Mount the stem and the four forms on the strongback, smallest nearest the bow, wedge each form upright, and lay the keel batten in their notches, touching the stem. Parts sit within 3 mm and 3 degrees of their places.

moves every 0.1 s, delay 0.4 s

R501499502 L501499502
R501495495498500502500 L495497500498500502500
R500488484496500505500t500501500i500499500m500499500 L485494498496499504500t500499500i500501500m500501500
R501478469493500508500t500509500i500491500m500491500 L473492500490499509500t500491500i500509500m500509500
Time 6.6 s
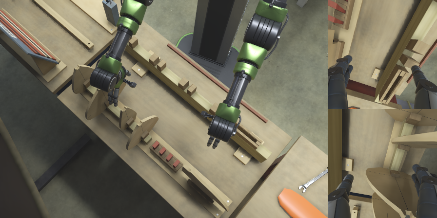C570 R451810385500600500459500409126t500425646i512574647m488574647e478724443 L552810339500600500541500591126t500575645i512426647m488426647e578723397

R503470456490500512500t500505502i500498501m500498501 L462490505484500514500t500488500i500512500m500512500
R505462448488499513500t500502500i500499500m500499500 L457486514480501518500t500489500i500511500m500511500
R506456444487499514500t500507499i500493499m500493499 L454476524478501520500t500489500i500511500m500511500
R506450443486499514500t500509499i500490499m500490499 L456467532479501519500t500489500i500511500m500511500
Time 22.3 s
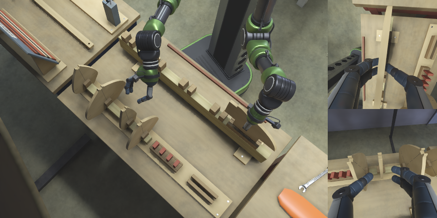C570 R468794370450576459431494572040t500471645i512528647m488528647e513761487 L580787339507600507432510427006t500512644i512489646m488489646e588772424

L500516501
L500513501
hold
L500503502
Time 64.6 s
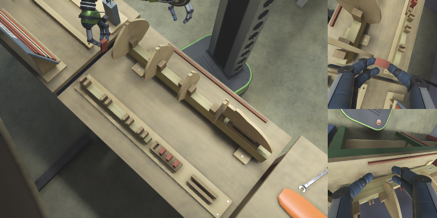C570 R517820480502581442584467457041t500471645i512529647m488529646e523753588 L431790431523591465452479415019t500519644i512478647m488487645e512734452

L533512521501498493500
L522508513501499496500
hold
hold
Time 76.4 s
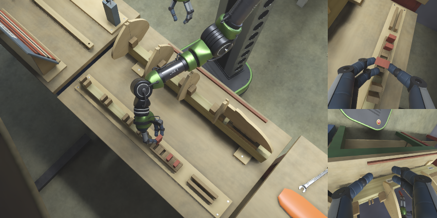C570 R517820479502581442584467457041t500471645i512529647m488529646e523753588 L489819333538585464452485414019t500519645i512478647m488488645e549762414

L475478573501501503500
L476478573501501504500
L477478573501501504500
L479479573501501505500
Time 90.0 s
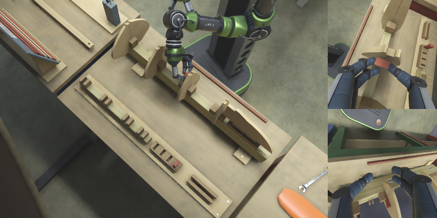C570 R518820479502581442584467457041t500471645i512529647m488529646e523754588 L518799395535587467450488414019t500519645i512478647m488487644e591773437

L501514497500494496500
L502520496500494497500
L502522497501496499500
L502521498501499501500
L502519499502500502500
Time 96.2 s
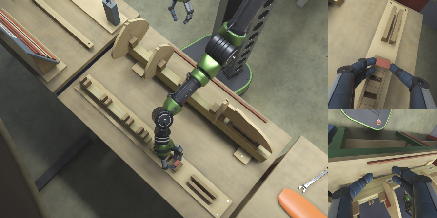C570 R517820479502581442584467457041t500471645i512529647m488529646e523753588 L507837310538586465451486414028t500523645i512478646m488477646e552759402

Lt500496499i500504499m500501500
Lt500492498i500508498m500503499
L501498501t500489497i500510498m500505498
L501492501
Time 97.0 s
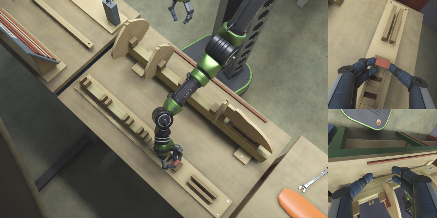C570 R517820479502581442584467457041t500471645i512529647m488529646e523753588 L507837310537586465451486414022t500520645i512479647m488483646e552759402

L507467510499500500500
L517469524498499499500
L527470538496499499500
L536472550496499498500
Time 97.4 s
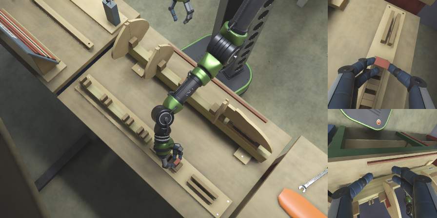C570 R517820479502581442584467457041t500471645i512529647m488529646e523753588 L507832310537586465451486414019t500518645i512478647m488487645e554761404

L541473557497499498500
L543473561498499498500
L545474562
L545474561499500498500
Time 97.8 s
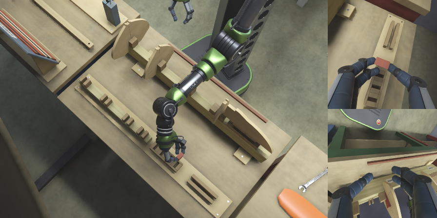C570 R517820479502581442584467457041t500471645i512529647m488529646e523753588 L511821316538585463451485414019t500518645i512478647m488488645e561766412

L545474559
L544476554500500498500
L542479548501500498500
L538484540501500498500
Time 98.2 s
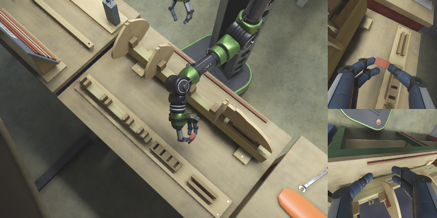C570 R518820479502581442584467457041t500471645i512529647m488529646e523753588 L525812335539583461451482414019t500518645i512478647m488488645e577772428

L535488533501500498500
L531491527501500498500
L526494521501500498500
L517496513
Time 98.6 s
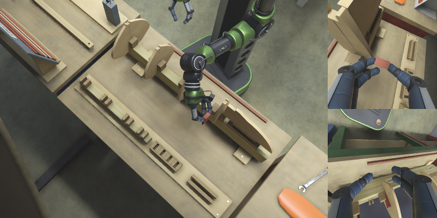C570 R518820479502581442584467457041t500471645i512529647m488529646e523754588 L539804353540583460451483415019t500518645i512478647m488488645e594773442

L509498507
hold
hold
hold
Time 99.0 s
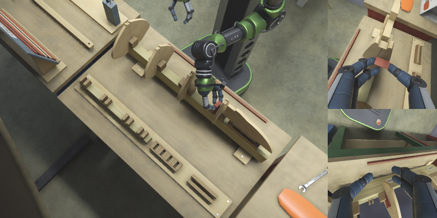C570 R518820479502581442584467457041t500471645i512529647m488529646e523754588 L549800363541582461450484415019t500518645i512478647m488488645e605771449

hold
hold
L501500499
L501501499
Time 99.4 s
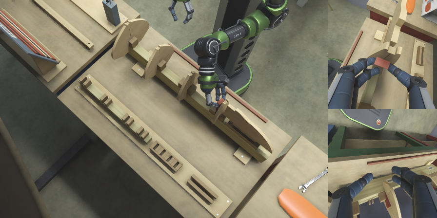C570 R518820479502581442584467457041t500471645i512529647m488529646e523754588 L551800365542582461450485415019t500518645i512478647m488488645e607770451

hold
hold
Lt500494499i500514496
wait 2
L500506498499497497500
L500512496499494495500
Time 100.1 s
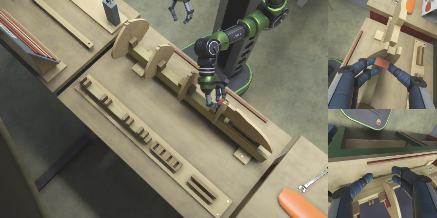C570 R518820479502581442584467457041t500471645i512529647m488529646e523754588 L552800365542582461450485415019t500518645i512478647m488488645e607770451

L501518495500494496500
L501521496502496499500
L502521498502498501500
L502519499
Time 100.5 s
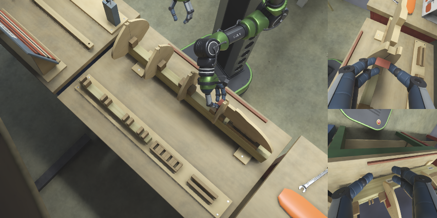C570 R518820479502581442584467457041t500471645i512529647m488529646e523754588 L552801365543581461451485414019t500519646i512479647m488488645e607770450

L502515500
L502511500501500501500
L501508500
L501508499
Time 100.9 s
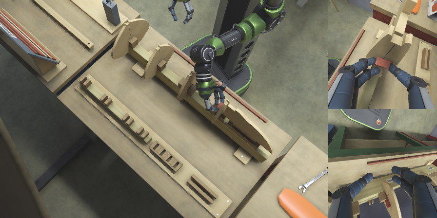C570 R517820479502581442584467457041t500471645i512529647m488529646e523754588 L552808363547581465455487412019t500519646i512479647m488488645e604771448

hold
Lt500495498i500510497
Lt500498499i500503499
Lt500501500i500499500m500499500
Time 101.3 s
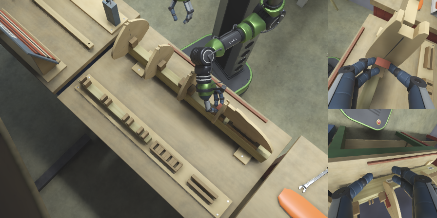C570 R518820479502581442584467457041t500471645i512529647m488529646e523754588 L552811364546582465455488412019t500519645i512479647m488488645e604771449

Lt500503500i500498500m500498500
Lt500504501i500497500m500496500
L502501500t500506501i500497500m500495501
Lt500512501i500492499m500487501
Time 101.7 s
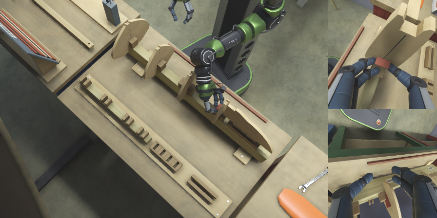C570 R518820479502581442584467457041t500471645i512529647m488529646e523754588 L552812363546582465455488412020t500519645i512478647m488488645e604771449

Lt500514501i500495500m500488502
Lt500514501i500498499m500490501
Lt500513501
Lt500512501m500497500
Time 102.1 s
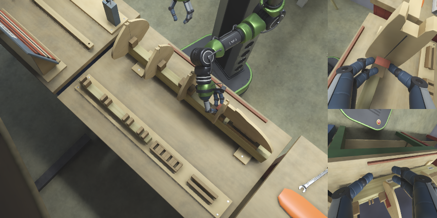C570 R518820479502581442584467457041t500471645i512529647m488529646e523754588 L552812364546582465455488412025t500521645i512474647m488484645e604771449

Lt500511501
hold
hold
L500490498
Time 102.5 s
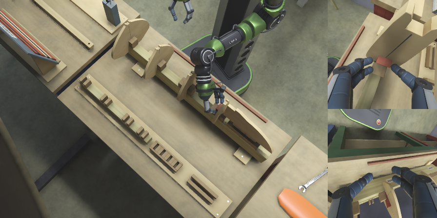C570 R517820479502581442584467457041t500471645i512529647m488529646e523754588 L552812364546582465455488412039t500528645i512471647m488473646e604771449

L498480500499499500500t500509502
L496471501499497502500
L496468501499495504500
L495463500500492507500t500498500
L494458497500489509500t500493499
L495450490501485513500t500492499
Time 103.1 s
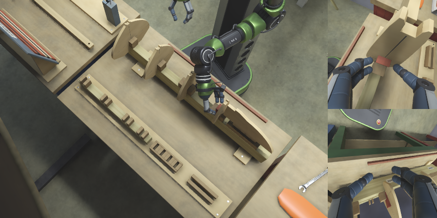C570 R517820479502581442584467457041t500471645i512529647m488529646e523754588 L551810364546582465455488412046t500534645i512471646m488471646e604771449

R501500498500499500500 L499446481502480515500
R505503489502495501500 L508449467503476517500
R510506477504490503500 L519457455504473517500
R517511462507482506500 L531471444505471516500
